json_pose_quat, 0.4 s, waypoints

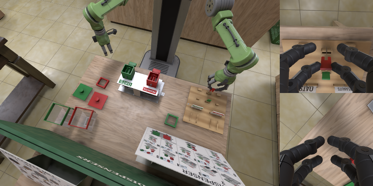R 474 -280 913, 0 1 -100, 71 71 1, 3, tips 18 -10 147, 18 10 147, -18 15 147, -18 -15 147. L 483 416 868, 0 0 -100, 1 100 0, 33, tips 18 24 147, 18 -24 147, -18 -16 147, -18 15 147. Base. Camera 954 142 1575, -37 -17 -91, -34 94 -4
{"right": {"position": [0.474, -0.280, 0.913], "rotation": [0.000, 0.382, 0.924, 0.003], "gripper": 0.003, "thumb": [0.018, -0.010, 0.147], "index": [0.018, 0.010, 0.147], "middle": [-0.018, 0.015, 0.147], "ring": [-0.018, -0.015, 0.147]}, "left": {"position": [0.483, 0.416, 0.868], "rotation": [0.002, -0.005, -1.000, 0.000], "gripper": 0.033, "thumb": [0.018, 0.024, 0.147], "index": [0.018, -0.024, 0.147], "middle": [-0.018, -0.016, 0.147], "ring": [-0.018, 0.015, 0.147]}, "base": [0.000, 0.000, 0.000]}

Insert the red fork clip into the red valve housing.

{"right": {"gripper": 0.004, "middle": [-0.018, 0.015, 0.146], "ring": [-0.018, -0.015, 0.146]}, "left": {"position": [0.494, 0.288, 0.943], "rotation": [-0.004, -0.010, -1.000, -0.014], "index": [0.018, -0.025, 0.147], "middle": [-0.018, 0.001, 0.141], "ring": [-0.018, 0.000, 0.141]}}
